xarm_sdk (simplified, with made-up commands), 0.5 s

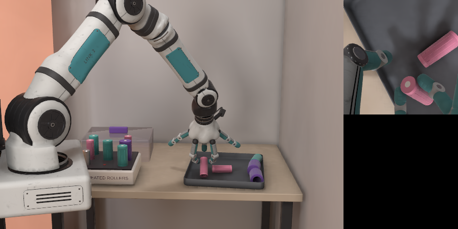R 579 377 66, 14 41 -90, -29 -85 -43, 47, tips 0 -31 147, 111 -36 131, 19 25 147, -19 25 147, -113 -36 129. Base. Camera 84 -1135 554, 24 95 -22, 97 -25 0
arm.set_servo_cartesian([579.2, 377.0, 66.2, -154.3, -0.1, -18.8])
arm.set_gripper_position(253)
arm.move_thumb(0.0, -31.4, 146.8)
arm.move_index(111.2, -36.2, 130.7)
arm.move_middle(19.0, 25.3, 146.8)
arm.move_ring(-19.0, 25.3, 147.0)
arm.move_little(-112.6, -36.5, 129.2)
base.move(0.0, 0.0, 0.0)

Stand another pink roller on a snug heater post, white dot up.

arm.set_servo_cartesian([577.3, 371.0, 75.2, -135.9, 0.0, -19.0])
arm.set_gripper_position(244)
arm.move_thumb(0.0, -31.6, 146.9)
arm.move_index(113.0, -37.1, 129.2)
arm.move_middle(17.0, 25.1, 146.7)
arm.move_ring(-17.4, 24.7, 146.6)
arm.move_little(-112.9, -36.6, 129.1)
base.move(-0.2, 0.0, 0.0)
